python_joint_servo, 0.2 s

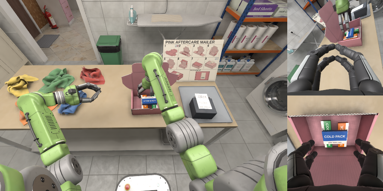R joints -16 2 81 30 47 -134 -25, 570 -67 939, 14 0 -99, 0 100 0, 106, tips 18 -62 147, 18 61 147, -18 61 146, -18 -61 147. L joints 34 -25 86 46 113 -122 23, 533 215 1021, 48 -80 -35, -80 -25 -54, 0, tips 18 6 146, 18 -7 146, -18 -6 145, -18 7 146. Torso joints 666. Base. Head -3 52. Camera 109 -3 1506, 62 -4 -78, -6 -100 0
right.servo_j([-0.282, 0.035, 1.419, 0.528, 0.823, -2.339, -0.432])
right.gripper.move(0.106)
right.move_thumb(0.018, -0.062, 0.147)
right.move_index(0.018, 0.061, 0.147)
right.move_middle(-0.018, 0.061, 0.146)
right.move_ring(-0.018, -0.061, 0.147)
left.servo_j([0.586, -0.429, 1.500, 0.810, 1.978, -2.128, 0.396])
left.gripper.move(0.000)
left.move_thumb(0.018, 0.006, 0.146)
left.move_index(0.018, -0.007, 0.146)
left.move_middle(-0.018, -0.006, 0.145)
left.move_ring(-0.018, 0.007, 0.146)
torso.move(0.666)
base.move(0.000, 0.000, 0.000)
head.move(-0.056, 0.900)

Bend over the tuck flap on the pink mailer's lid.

right.servo_j([-0.282, 0.031, 1.422, 0.530, 0.824, -2.340, -0.432])
right.gripper.move(0.107)
right.move_index(0.018, 0.060, 0.147)
right.move_middle(-0.018, 0.062, 0.146)
left.servo_j([0.586, -0.433, 1.502, 0.813, 1.978, -2.129, 0.397])
left.move_thumb(0.018, 0.003, 0.145)
left.move_index(0.018, -0.004, 0.144)
left.move_middle(-0.018, -0.003, 0.144)
left.move_ring(-0.018, 0.004, 0.145)
base.move(-0.002, -0.001, 0.000)
